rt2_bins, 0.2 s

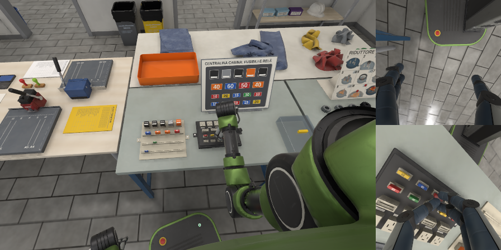R 464 -349 861, -12 20 -97, -43 87 23, 0, tips 0 -5 144, 12 8 146, -12 2 144. L 129 253 720, 4 2 -100, -99 11 -4, 126, tips 0 75 145, 12 -74 147, -12 -74 147. Base. Head -21 56. Camera 98 -26 1655, 52 -20 -83, -35 -94 0

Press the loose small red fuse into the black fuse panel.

0 128 128 128 128 128 128 255 128 128 128 128 128 128 128 128 128 128 128 128 128 128 128 0 128 128 128 128 128 128 128 128 128 128 128 128 128 128
